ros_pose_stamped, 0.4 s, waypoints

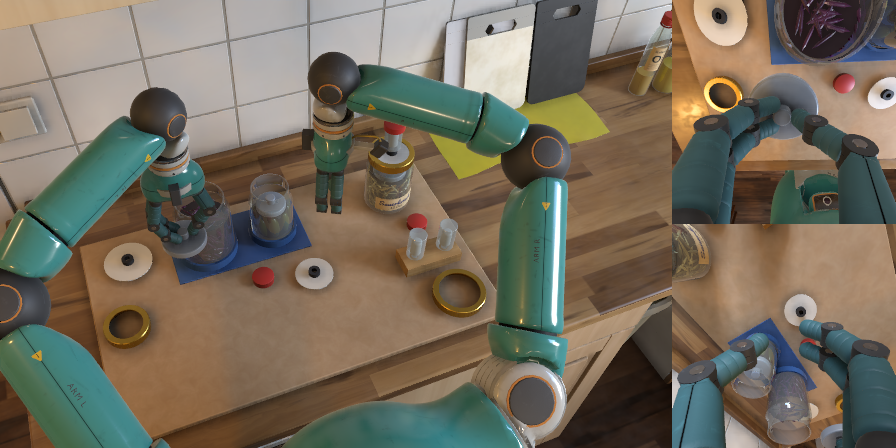R 500 -121 198, 0 0 -100, -89 47 0, 28, tips 0 -23 145, 12 22 147, -12 22 147. L 523 121 186, 0 2 -100, -9 -100 -2, 9, tips 0 14 145, 12 -11 147, -12 -12 147. Base. Camera -185 160 1021, 59 -25 -77, -37 -93 2
right_pose: {position: {x: 0.4996, y: -0.1213, z: 0.1985}, orientation: {x: 0.517, y: -0.856, z: 0.001, w: 0.003}}
right_gripper: {position: 0.0275}
right_thumb: {thumb_x: 0.0000, thumb_y: -0.0229, thumb_z: 0.1453}
right_index: {index_x: 0.0115, index_y: 0.0219, index_z: 0.1468}
right_middle: {middle_x: -0.0115, middle_y: 0.0217, middle_z: 0.1465}
left_pose: {position: {x: 0.5229, y: 0.1207, z: 0.1856}, orientation: {x: -0.999, y: 0.045, z: 0.002, w: 0.008}}
left_gripper: {position: 0.0089}
left_thumb: {thumb_x: 0.0000, thumb_y: 0.0145, thumb_z: 0.1453}
left_index: {index_x: 0.0115, index_y: -0.0115, index_z: 0.1467}
left_middle: {middle_x: -0.0115, middle_y: -0.0117, middle_z: 0.1467}
base: {forward: 0.0000, left: 0.0000, turn_left: 0.000}

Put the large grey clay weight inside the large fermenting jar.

right_pose: {position: {x: 0.4999, y: -0.1215, z: 0.1982}, orientation: {x: 0.517, y: -0.856, z: 0.000, w: 0.002}}
right_thumb: {thumb_x: 0.0000, thumb_y: -0.0230, thumb_z: 0.1453}
right_index: {index_x: 0.0115, index_y: 0.0215, index_z: 0.1461}
right_middle: {middle_x: -0.0115, middle_y: 0.0218, middle_z: 0.1465}
left_pose: {position: {x: 0.5853, y: 0.0849, z: 0.1965}, orientation: {x: -0.999, y: 0.050, z: 0.003, w: 0.008}}
left_gripper: {position: 0.0000}
left_thumb: {thumb_x: 0.0000, thumb_y: 0.0107, thumb_z: 0.1441}
left_index: {index_x: 0.0115, index_y: -0.0079, index_z: 0.1456}
left_middle: {middle_x: -0.0115, middle_y: -0.0082, middle_z: 0.1455}
